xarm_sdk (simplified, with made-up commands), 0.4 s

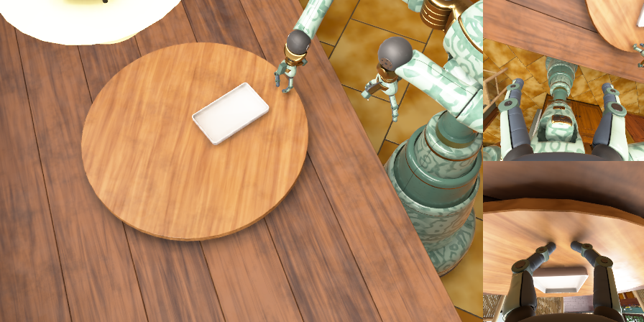R 383 -367 833, 35 4 -94, -12 99 0, 16, tips 0 -14 97, 0 13 97. L 358 -5 1184, 0 0 -100, 0 -100 0, 83, tips 0 50 96, 0 -49 97. Camera 973 506 2318, -21 -43 -88, -86 51 -4
right.set_servo_cartesian([382.6, -366.9, 832.7, 180.0, 20.4, -173.3])
right.set_gripper_position(162)
right.move_thumb(0.0, -13.9, 96.7)
right.move_index(0.0, 12.9, 96.9)
left.set_servo_cartesian([357.7, -5.1, 1183.6, -180.0, 0.1, 0.1])
left.set_gripper_position(850)
left.move_thumb(0.0, 49.7, 96.4)
left.move_index(0.0, -49.3, 96.7)

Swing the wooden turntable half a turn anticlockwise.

right.set_servo_cartesian([396.0, -466.7, 825.5, 179.8, 19.8, -173.4])
right.set_gripper_position(320)
right.move_thumb(0.0, -23.0, 99.3)
right.move_index(0.0, 18.7, 98.8)
left.set_servo_cartesian([357.9, -5.1, 1183.7, -179.9, 0.1, 0.1])
